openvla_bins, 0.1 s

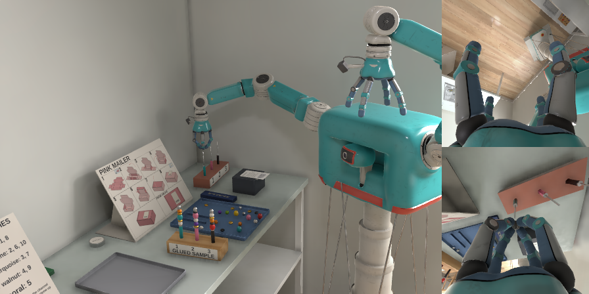R -81 -3 2274, 5 95 31, 100 -6 2, 9, tips 0 -11 123, 12 0 122, 0 12 123, -10 0 122. L 391 -102 1263, 3 95 31, -75 -18 64, 126, tips 0 73 123, 73 0 123, 0 -73 123, -73 0 123. Base. Camera 1713, -4 -95 -31

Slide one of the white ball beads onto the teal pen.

128 132 130 128 128 128 0 128 128 128 128 128 128 128 128 128 128 128 128 128 128 128 128 128 128 255 128 128 128 128 128 128 128 128 128 128 128 128 128 128 128
